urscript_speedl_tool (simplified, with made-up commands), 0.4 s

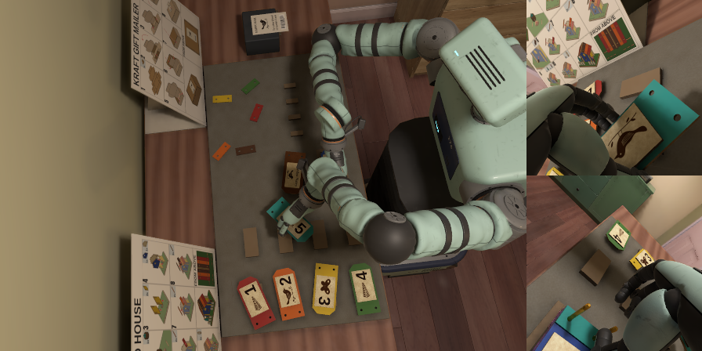R 152 1162 427, 5 100 -5, 6 -6 -100, 20, tips 13 17 90, 14 62 92, 5 37 60. L 21 1167 311, -2 100 -1, 71 2 70, 56, tips 13 -4 104, 18 -72 105, 3 -73 105. Base. Camera 1248, -4 93 35, 100 5 0

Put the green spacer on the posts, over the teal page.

right: speedl(in_tool([-0.083, -0.127, -0.015, -0.02, -0.06, 0.85]), a=5)
right: rq_move(194)
right: set_thumb([0.000, 0.000, 0.000])
right: set_index([-0.002, -0.003, 0.000])
right: set_middle([0.000, 0.000, 0.000])
left: speedl(in_tool([0.012, 0.114, -0.034, -0.01, -0.03, -1.34]), a=5)
left: rq_move(124)
left: set_thumb([0.000, 0.000, 0.000])
left: set_index([0.000, 0.000, 0.000])
left: set_middle([0.000, 0.000, 0.000])
set_base([0.000, 0.000, 0.000])
